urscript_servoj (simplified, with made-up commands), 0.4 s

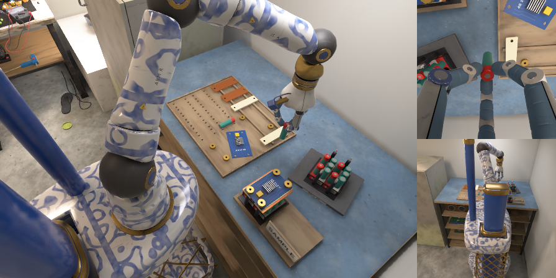R joints -33 37 -58 98 33 66 -85, 516 -66 1022, -3 -2 -100, 63 78 -3, 14, tips 0 -14 147, 14 8 146, -12 7 146. Torso joints 568. Base. Camera 16 -317 1597, 38 48 -79, 79 -61 2
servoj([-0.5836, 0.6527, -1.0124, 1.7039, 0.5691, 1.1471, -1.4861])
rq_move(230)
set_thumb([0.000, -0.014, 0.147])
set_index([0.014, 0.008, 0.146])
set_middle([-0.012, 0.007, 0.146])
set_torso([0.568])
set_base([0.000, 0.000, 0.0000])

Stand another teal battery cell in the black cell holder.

servoj([-0.2937, 0.8040, -0.9715, 1.4387, 0.6348, 1.2567, -1.4983])
rq_move(255)
set_thumb([0.000, -0.010, 0.144])
set_index([0.007, 0.004, 0.143])
set_middle([-0.005, 0.004, 0.143])
set_base([0.000, 0.000, -0.0001])
